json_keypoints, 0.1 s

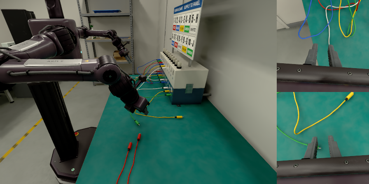R 371 -448 90, 50 27 -82, 49 -87 0, 24. L 519 254 139, 45 -35 -82, -62 -79 0, 23. Base. Camera 189 -916 449, 29 84 -46, 94 -34 -2
{"right": {"points": [311.3, -480.9, 188.7, 360.2, -428.6, 89.9, 381.7, -467.1, 90.0]}, "left": {"points": [464.9, 296.8, 237.4, 505.8, 237.4, 139.1, 532.7, 271.6, 139.2]}, "base": [0.0, 0.0, 0.000]}

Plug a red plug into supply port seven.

{"right": {"points": [281.6, -531.7, 183.3, 318.8, -471.3, 84.1, 347.2, -505.0, 84.0]}, "left": {"points": [464.8, 296.8, 237.8, 505.7, 237.3, 139.5, 532.6, 271.5, 139.6]}, "base": [0.1, -0.1, 0.000]}
